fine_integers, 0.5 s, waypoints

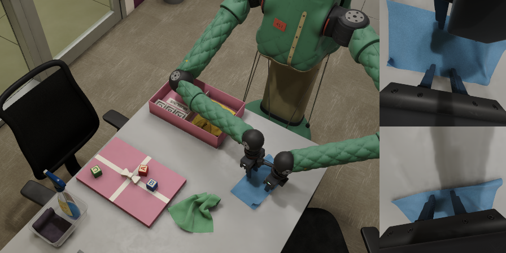R 722 173 781, 2 14 -99, -99 16 0, 37. L 738 269 780, -2 -14 -99, -99 15 0, 36. Base. Camera 1670 474 2324, -51 -34 -79, -56 83 1
72202,17343,78058,-19689,23041,1351,3658,73753,26906,78030,19738,-23053,1373,3585,0,0,0

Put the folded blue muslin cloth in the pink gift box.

72206,17386,77399,-19691,23027,1342,3658,73723,26893,77457,19751,-23049,1382,3585,0,21,3
